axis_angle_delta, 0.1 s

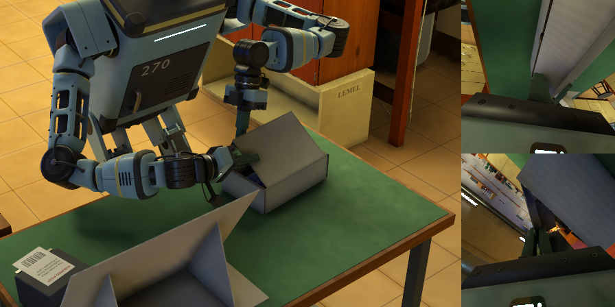R 530 -52 119, 12 98 -16, -58 -6 -81, 7. L 443 -18 138, 20 -32 -92, 98 9 19, 0. Base. Camera 1732 -1093 1145, -66 53 -54, 63 78 0

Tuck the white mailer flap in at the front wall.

right position: -0.4 0.0 -0.3; rotation: 0.22 -0.97 -0.07 3.6; gripper: 0.0
left position: 0.9 0.1 -1.9; rotation: 0.32 0.95 0.06 0.4; gripper: 0.0
base: 0.0 0.0 0.0
